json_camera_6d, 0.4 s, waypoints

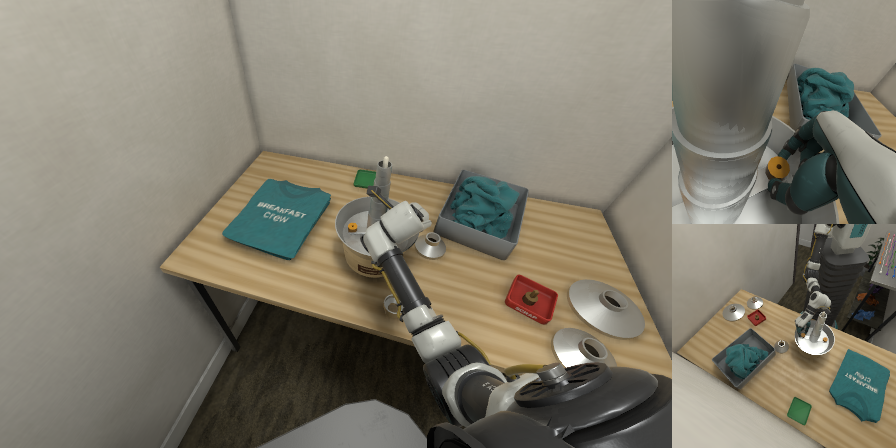R 187 7 836, -12 42 90, 74 -57 37, 11, tips 14 28 124, 16 65 125, 6 44 63, -9 41 57, -21 41 51. Base. Head -23 46. Camera 751, 0 -70 -72
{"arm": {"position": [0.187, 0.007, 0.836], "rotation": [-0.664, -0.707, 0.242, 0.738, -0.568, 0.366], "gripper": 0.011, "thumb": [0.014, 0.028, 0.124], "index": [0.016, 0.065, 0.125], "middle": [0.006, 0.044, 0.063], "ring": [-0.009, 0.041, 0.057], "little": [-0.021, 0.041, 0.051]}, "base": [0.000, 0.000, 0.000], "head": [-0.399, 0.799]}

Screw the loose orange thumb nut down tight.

{"arm": {"position": [0.186, 0.005, 0.837], "rotation": [-0.752, -0.629, 0.197, 0.643, -0.637, 0.424], "gripper": 0.016, "thumb": [0.014, 0.024, 0.124], "index": [0.016, 0.068, 0.125], "middle": [0.006, 0.044, 0.065], "ring": [-0.009, 0.040, 0.058], "little": [-0.021, 0.041, 0.053]}, "base": [0.000, 0.000, 0.000], "head": [-0.397, 0.799]}
